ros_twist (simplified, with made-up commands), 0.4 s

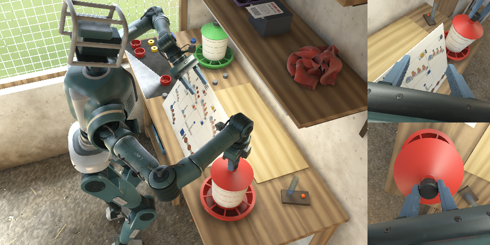R 439 -397 249, 0 0 -100, 75 66 0, 32. L 407 -53 320, 46 -64 -62, -81 -58 0, 68. Base. Camera 51 -1108 1346, 18 64 -75, 97 -25 2

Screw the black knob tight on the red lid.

right_twist: {linear: {x: 0.000, y: 0.000, z: -0.001}, angular: {x: 0.00, y: 0.00, z: -2.06}}
right_gripper: {position: 0.000}
left_twist: {linear: {x: 0.000, y: 0.000, z: 0.000}, angular: {x: 0.00, y: 0.00, z: 0.00}}
left_gripper: {position: 0.068}
cmd_vel: {linear: {x: 0.000, y: 0.000}, angular: {z: 0.000}}
